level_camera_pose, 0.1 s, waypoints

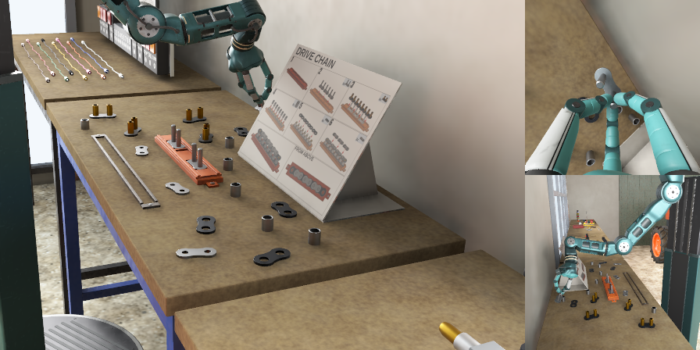R 9 460 1813, 36 92 14, 73 -19 -65, 5, tips 0 -9 152, 10 6 152, -10 6 151. Base. Camera 551, 1 35 94, 100 -4 0
R502615703536592514573481435005t500500500i500500500m500500500 B500500500

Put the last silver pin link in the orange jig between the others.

R508613693551584520586451488008t500518489i477487484m522487484
